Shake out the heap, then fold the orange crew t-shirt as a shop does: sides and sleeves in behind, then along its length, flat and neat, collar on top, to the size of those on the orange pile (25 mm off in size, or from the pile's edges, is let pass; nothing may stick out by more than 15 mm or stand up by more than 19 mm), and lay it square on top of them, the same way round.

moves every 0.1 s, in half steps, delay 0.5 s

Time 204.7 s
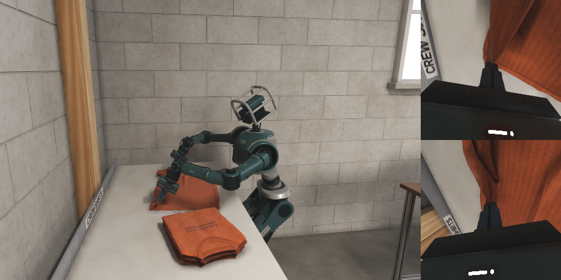C513 R435664719449585488581552527003e488625796 L429672618450587498587550505004e521626579

R505504502
hold
hold
hold
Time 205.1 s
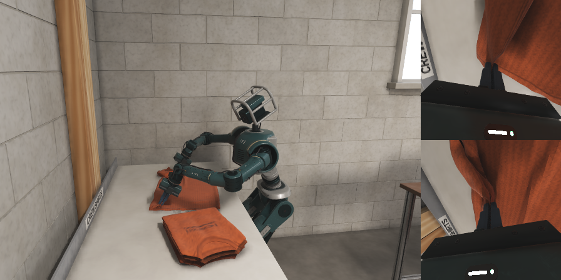C513 R440670719449585488581552527003e490628798 L433675618450587498587550505004e523627578

hold
R495506498 L512500501
R490512498 L521502502
R488514499 L528504502
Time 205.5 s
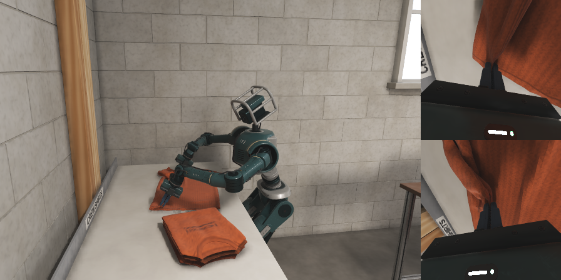C513 R442672720449585488581552527003e491629799 L434677618450587498587550505004e524627577

R487514500501500502500 L526504502498500501500
L516504501
hold
hold
hold
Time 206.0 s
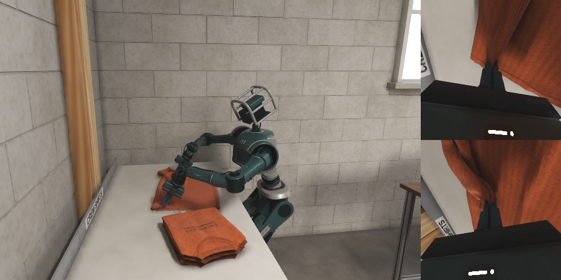C513 R441673719449585488581552527003e491629798 L437677618450587498587550505004e526627576

R500500500500500500530 L500498500500500500524
hold
hold
hold
hold
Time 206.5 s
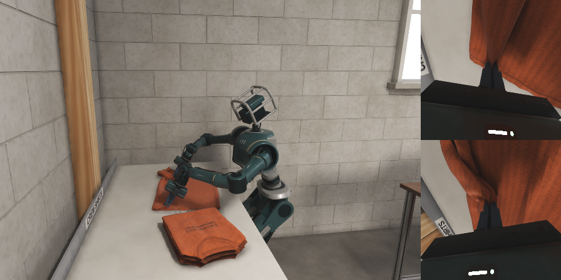C513 R439675719448585488580553527003e491630798 L439677618450587497587550504004e528628575

hold
hold
hold
R500498500 L503500501500500500503
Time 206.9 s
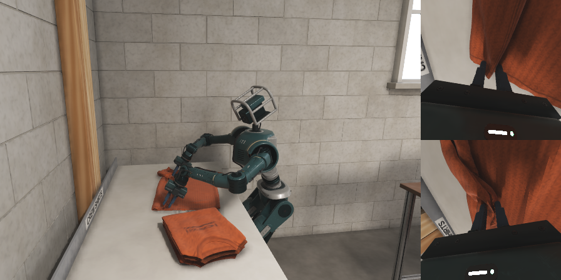C513 R439674719448585488580553527024e491630798 L439677618450587497587550504027e528628575

R509490500 L514494502
R519480502500500500503e502482508 L528488502
R526474502e503480510 L535484502
R526472502500498500503 L535484502
R521468505501492497500 L528474497
R516464510504486494500 L521460494502500499504
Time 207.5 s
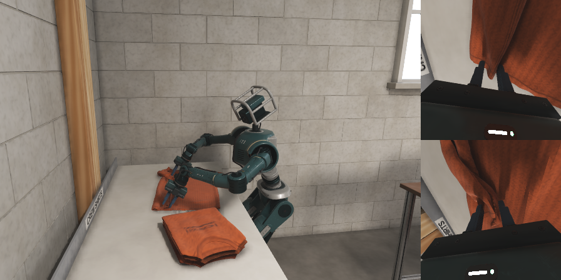C513 R439674719448585488580553527033e491630798 L440677618450587497586550504031e528628575

R516460510505484493500 L519454493
R516460510505484493500 L519452493500500500504
R517460511505484493500 L519452493
R515460512505482493504 L519454493e514478493
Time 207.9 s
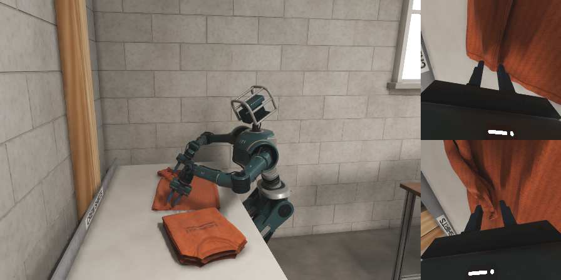C513 R444669720448585488580553528038e491627799 L446674619450587497586550504031e532626572

R515460512505482493500 L518454491e512478494
R514462511505484493500 L516458492e512480494
R510478506 L511474495
L504490498500500500503
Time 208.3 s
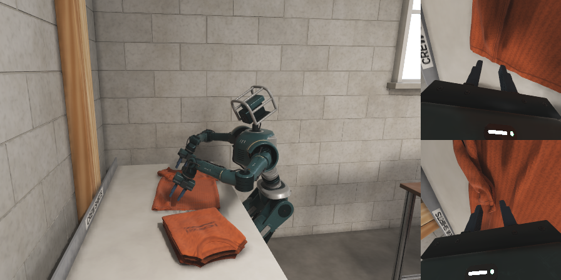C513 R448661722454587486579548538038e493623802 L451665617450587497586550505037e536623570

hold
hold
L500500500
hold
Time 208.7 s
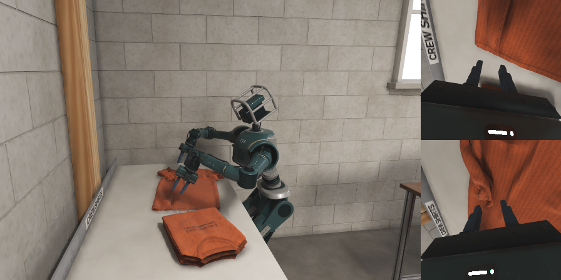C513 R451653724460590483576542550042e494618804 L454656615450587497586550504037e539619568

hold
R490526485500510500495
R482552469499522498490
R477564460497528499500
R479560464497526499500
R484548477498516501500
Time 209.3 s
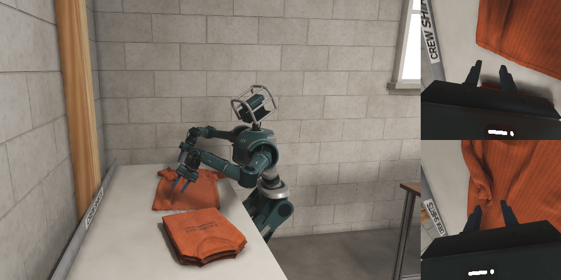C513 R451652725461591483576542550042e494617804 L455654615450587497586550504040e539618568

R489532492500506500500
R491522500
R491520500
R490522498
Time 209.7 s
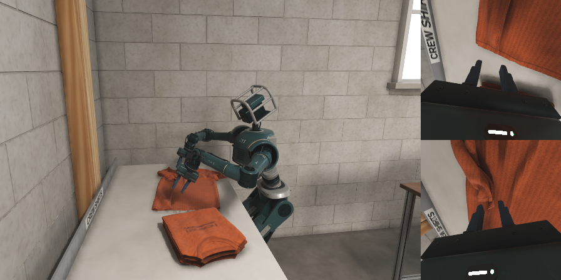C513 R448662718459591489583542538032e490621798 L455654615450587497586550504040e539618568

R492520497
R495512498
hold
hold
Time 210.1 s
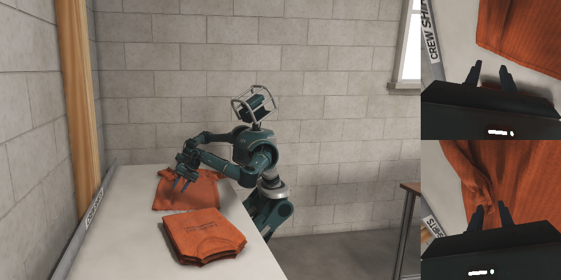C513 R445669717459591491585542533032e488625794 L455654615450587497586550504040e539618568

hold
hold
R496500500500500500497
R490500498
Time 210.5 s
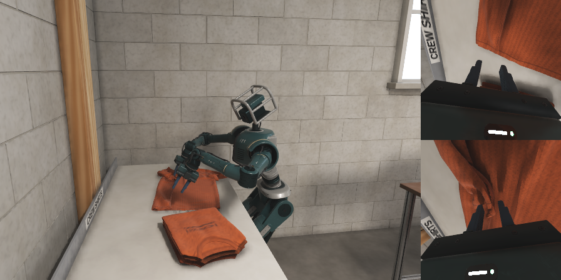C513 R444673716459591490584542534032e488627794 L455654615450587497586550504040e539618568

R489500497
R490500498500500500491
hold
R498502501500500500493
hold
R501502502500500500495
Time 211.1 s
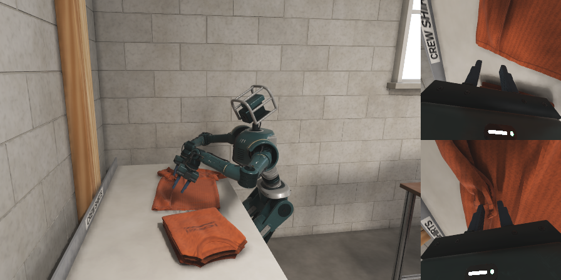C513 R442673716459591490584542534029e487627793 L455654615450587497586550504040e539618568

R501502502
R501504502500500500495
hold
hold
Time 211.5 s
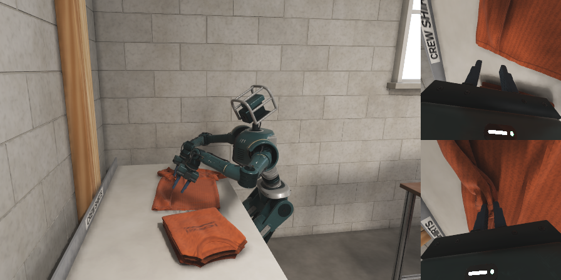C513 R441673716459591490584542534013e487627793 L455654615450587497586550504040e539618568

hold
hold
hold
hold
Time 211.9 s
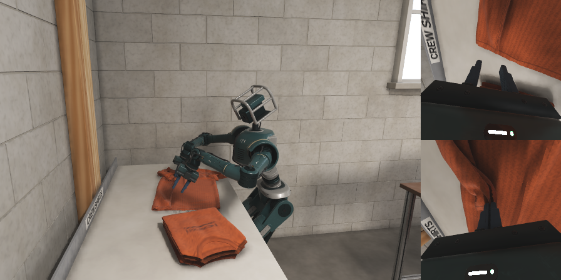C513 R442673716459591490585542534002e487628793 L455654615450587497586550504040e539618568

hold
R505494506502492504500e505490513
R514488513503484505500
R517486516502482504500
R516484514502482504500
R516486514503480505500
R518484513503480505500
R516484514502480504500
R515486512502482504500
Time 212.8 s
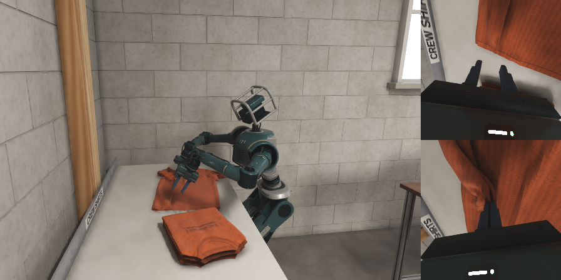C513 R443672717458590489582543539002e488626796 L455654615450587497587550504040e539619568

R509492509
R504496503501496502500
R500500500
hold
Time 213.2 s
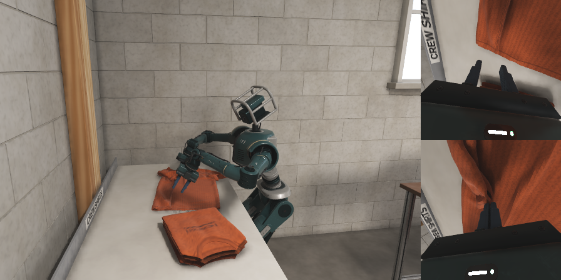C513 R447669720457589484574545550002e492625801 L455654615450587497586550504040e539619568

hold
R508500507499496498500
R518498513497490495500
R523496518497486495500
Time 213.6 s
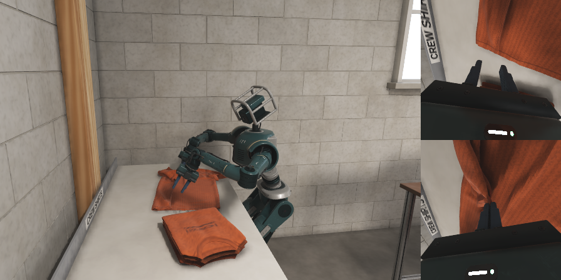C513 R449667722457588481568546557002e495624804 L455654615450587497586550504040e539619568

R522496516497486495500
R522498516499486494500
R520498517499486494500
R520498517497488495500
